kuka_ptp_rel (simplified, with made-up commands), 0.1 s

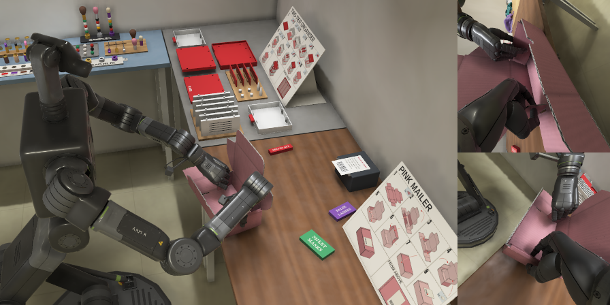R joints 55 24 -49 76 75 -89 -62, 497 -116 845, 3 -17 -98, -17 97 -17, 6, tips 16 34 123, 16 65 125, 7 44 66, -10 42 60, -21 40 53. L joints 35 31 -55 111 20 -62 -12, 485 80 828, 48 24 -84, -44 90 1, 0, tips 16 -37 107, 19 -50 108, 6 -45 62, -10 -43 56, -22 -42 51. Torso joints 304. Base. Camera 180 -1197 2088, 19 74 -65, 97 -24 1

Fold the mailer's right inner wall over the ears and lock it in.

R: GRIP(0.0)
R: SET_thumb({thumb_x 0.6, thumb_y 1.6, thumb_z -1.0})
R: SET_index({index_x 0.5, index_y -1.3, index_z -0.9})
R: SET_ring({ring_x 0.1, ring_y 0.2, ring_z -1.1})
